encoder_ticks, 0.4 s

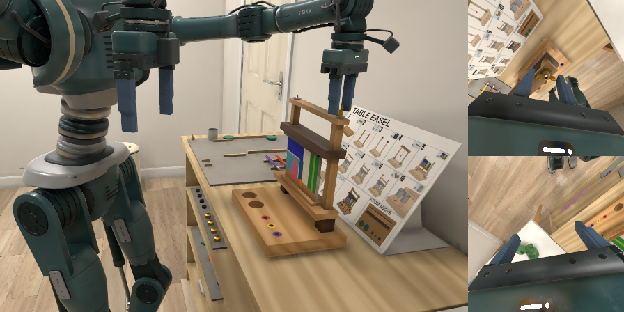R joints -12 125 25 134 122 -74 51, 302 -265 353, 0 0 -100, 0 100 0, 110. L joints 96 4 -84 47 -90 98 13, 593 45 331, 1 0 -100, -50 -87 -1, 44. Torso joints 485. Base. Camera 565 -769 483, -23 92 -33, 97 25 4
1915,3467,2327,3575,3433,1210,2625,110,3141,2095,1087,2578,1022,3163,2191,44,485,0,0,2048

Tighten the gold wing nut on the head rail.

1915,3467,2327,3575,3433,1211,2625,110,3141,2095,1087,2577,1022,3164,2265,44,485,0,0,2048
